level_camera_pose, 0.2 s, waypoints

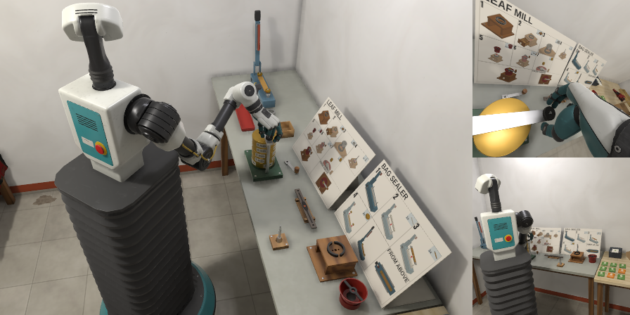R 132 992 1306, 0 100 0, 92 0 -40, 38, tips 15 20 124, 24 73 125, 7 73 126, -10 41 61, -21 40 55. Base. Camera 1215, 0 65 76, 100 0 0
R533748577500600500592500460038t500500500i500500500m500500500r500500500l500500500 B500500500

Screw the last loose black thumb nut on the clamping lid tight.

R533748577500600500600500503037t500501500r500500504l501498503
